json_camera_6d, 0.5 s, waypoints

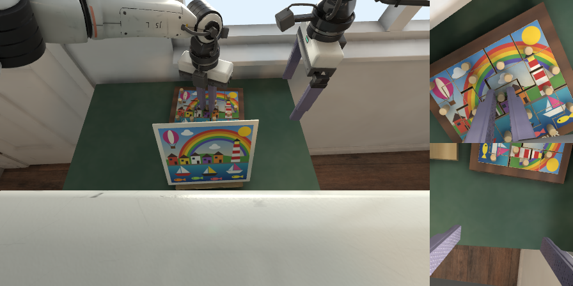R 200 -128 506, 0 47 88, 3 -88 47, 128. L -24 -115 610, 0 48 88, 93 32 -17, 18. Base. Head 0 62. Camera 524, 0 -47 -88
{"right": {"position": [0.200, -0.128, 0.506], "rotation": [-0.999, -0.030, 0.012, 0.032, -0.884, 0.466], "gripper": 0.128}, "left": {"position": [-0.024, -0.115, 0.610], "rotation": [0.366, -0.818, 0.443, 0.931, 0.322, -0.174], "gripper": 0.018}, "base": [0.000, 0.000, 0.000], "head": [0.000, 1.083]}

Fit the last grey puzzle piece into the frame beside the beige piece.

{"right": {"position": [0.200, -0.128, 0.506], "rotation": [-0.999, -0.030, 0.012, 0.032, -0.884, 0.466], "gripper": 0.128}, "left": {"position": [-0.028, -0.126, 0.589], "rotation": [0.365, -0.818, 0.443, 0.931, 0.322, -0.174], "gripper": 0.058}, "base": [0.000, 0.000, 0.000], "head": [-0.002, 1.081]}
